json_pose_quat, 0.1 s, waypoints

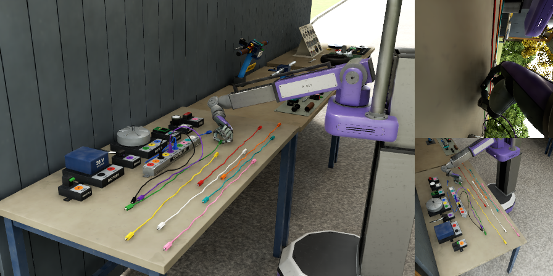R 623 79 5, 19 77 -61, -97 24 0, 0, tips 15 37 103, 20 60 105, 7 32 69, -8 29 63, -18 30 56. Base. Camera 110 1986 805, 27 -89 -37, -96 -29 1
{"arm": {"position": [0.623, 0.079, 0.005], "rotation": [0.346, -0.553, 0.708, 0.270], "gripper": 0.000, "thumb": [0.015, 0.037, 0.103], "index": [0.020, 0.060, 0.105], "middle": [0.007, 0.032, 0.069], "ring": [-0.008, 0.029, 0.063], "little": [-0.018, 0.030, 0.056]}, "base": [0.000, 0.000, 0.000]}

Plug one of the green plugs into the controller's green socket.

{"arm": {"position": [0.624, 0.079, 0.003], "rotation": [0.347, -0.552, 0.708, 0.270], "index": [0.020, 0.061, 0.105], "middle": [0.007, 0.032, 0.070], "ring": [-0.009, 0.028, 0.062], "little": [-0.016, 0.031, 0.056]}}
